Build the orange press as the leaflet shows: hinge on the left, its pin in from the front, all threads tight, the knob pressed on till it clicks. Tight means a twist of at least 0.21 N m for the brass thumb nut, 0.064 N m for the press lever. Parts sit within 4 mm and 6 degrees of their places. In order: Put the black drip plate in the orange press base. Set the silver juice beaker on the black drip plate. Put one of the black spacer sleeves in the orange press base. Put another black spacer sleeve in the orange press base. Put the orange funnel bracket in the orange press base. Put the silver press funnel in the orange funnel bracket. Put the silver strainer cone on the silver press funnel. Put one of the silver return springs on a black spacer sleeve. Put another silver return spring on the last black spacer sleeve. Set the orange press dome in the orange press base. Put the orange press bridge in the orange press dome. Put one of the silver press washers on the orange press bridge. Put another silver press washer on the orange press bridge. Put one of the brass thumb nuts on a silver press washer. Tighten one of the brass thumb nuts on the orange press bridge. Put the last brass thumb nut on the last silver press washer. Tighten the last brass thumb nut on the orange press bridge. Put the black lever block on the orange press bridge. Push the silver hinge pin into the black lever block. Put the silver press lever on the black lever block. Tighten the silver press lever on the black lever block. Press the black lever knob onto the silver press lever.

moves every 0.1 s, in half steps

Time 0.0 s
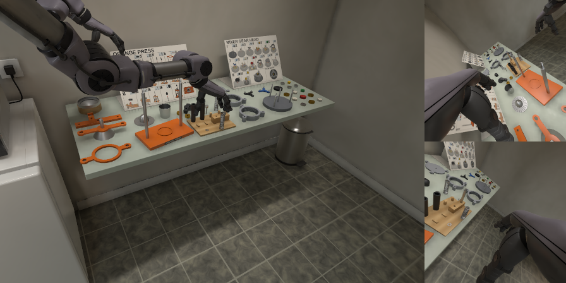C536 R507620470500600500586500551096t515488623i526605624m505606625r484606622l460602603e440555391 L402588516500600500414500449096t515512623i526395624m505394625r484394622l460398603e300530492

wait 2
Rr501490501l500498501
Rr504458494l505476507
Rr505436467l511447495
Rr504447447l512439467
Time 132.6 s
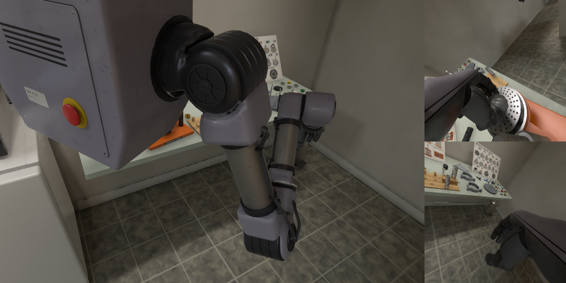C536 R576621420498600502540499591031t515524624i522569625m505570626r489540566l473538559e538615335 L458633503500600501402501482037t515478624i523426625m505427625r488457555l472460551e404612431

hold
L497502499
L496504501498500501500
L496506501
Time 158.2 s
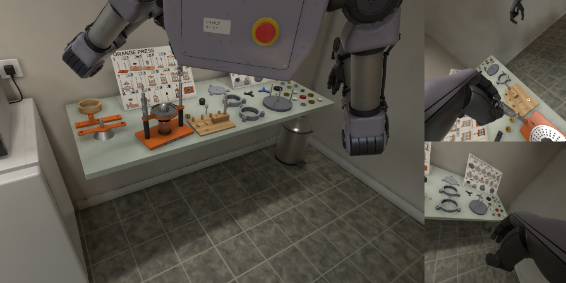C536 R623598486497600501517499599031t515524624i522569625m505570626r489540566l473538559e606592394 L474586517500600500409500458014t515468624i522439625m505440625r488457556l472460551e410570447

L500520500
L502528499
L500532500
L500532500
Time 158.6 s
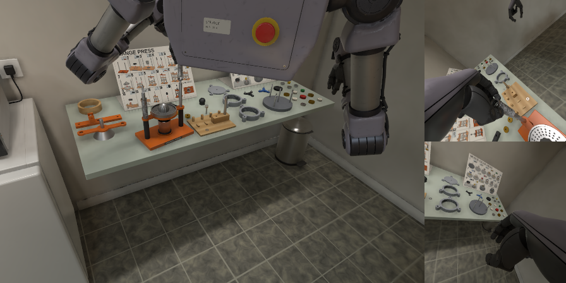C536 R623598486497600501517499599031t515524624i522569625m505570626r489540566l473538559e606592394 L474592517500600500409500458014t515468624i522439625m505440625r488457556l472460551e413573445

L500526500
L500518500
L500514500
L500514500
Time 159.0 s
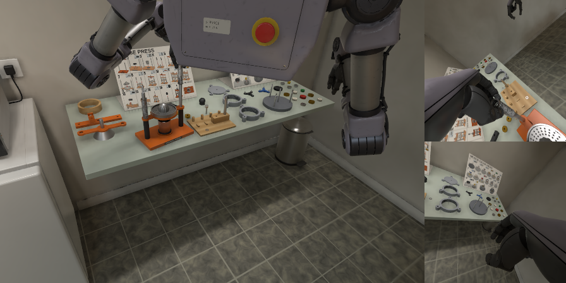C536 R623598486497600501517499599031t515524624i522569625m505570626r489540566l473538559e606592394 L474596517500600500409500458014t515468624i522439625m505440625r488457556l472460551e415576443

L499510498
hold
hold
Lt501481493
L501504502
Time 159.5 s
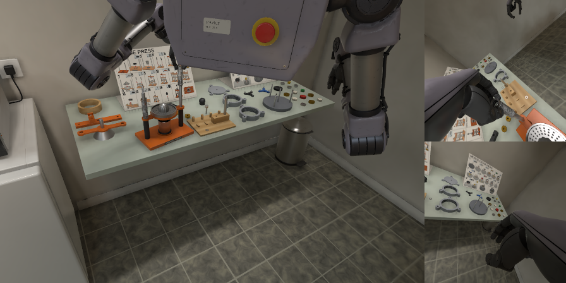C536 R623598486497600501517499599031t515524624i522569625m505570626r489540566l473538559e606592394 L474597517500600500409500458014t515468624i522439625m505440625r488457556l472460551e416577442

L500524500
L500546500
L502560499
L502564499
